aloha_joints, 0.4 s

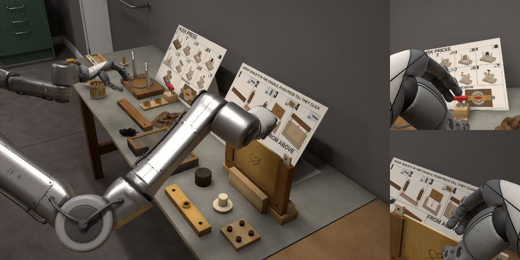R joints 32 46 -1 90 69 -62 6, 751 -396 266, 23 45 -86, 93 15 33, 26, tips 15 29 134, 25 71 135, 7 71 135, -11 72 131. L joints 15 48 -42 117 -27 -58 108, 640 257 180, 65 -23 -72, -73 -44 -52, 37, tips 14 -24 134, 25 -77 135, 7 -77 135, -12 -78 132. Torso joints 829. Base. Camera 212 -1025 791, 43 73 -53, 86 -51 0
[0.254, 0.838, -0.740, 2.035, -0.479, -1.010, 1.886, 0.35, 0.014, -0.024, 0.134, 0.025, -0.077, 0.135, 0.007, -0.077, 0.135, -0.012, -0.078, 0.132, 0.552, 0.798, -0.012, 1.572, 1.200, -1.079, 0.107, 0.25, 0.015, 0.029, 0.134, 0.025, 0.071, 0.135, 0.007, 0.071, 0.135, -0.011, 0.072, 0.131, 0.829, 0.000, 0.000, 0.000]

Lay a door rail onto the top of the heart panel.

[0.452, 1.007, -0.816, 1.949, 0.199, -1.017, 1.567, 0.53, 0.013, -0.015, 0.134, 0.025, -0.086, 0.135, 0.007, -0.087, 0.135, -0.012, -0.087, 0.132, 0.204, 0.767, 0.215, 1.883, 1.366, -0.874, -0.213, 0.25, 0.015, 0.029, 0.134, 0.025, 0.071, 0.135, 0.007, 0.071, 0.135, -0.011, 0.072, 0.131, 0.830, 0.000, 0.000, 0.000]
